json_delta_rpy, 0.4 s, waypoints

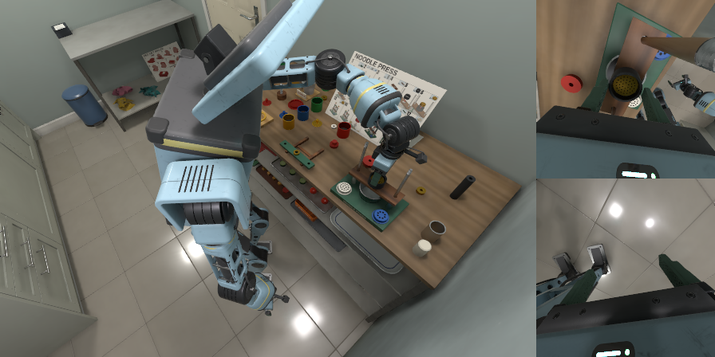R 118 -301 393, 0 0 -100, -2 -100 0, 110. L 536 -19 995, -1 1 -100, -64 -77 0, 60. Base. Camera 221 -555 1716, -8 60 -80, 100 2 -8

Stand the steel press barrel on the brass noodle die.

{"right": {"position": {"x": 0.0, "y": 0.1, "z": -0.1}}, "left": {"position": {"x": 3.0, "y": 8.2, "z": 14.9}, "rotation": {"roll": 0.0, "pitch": 0.0, "yaw": 1.0}, "grip": 0.58}}
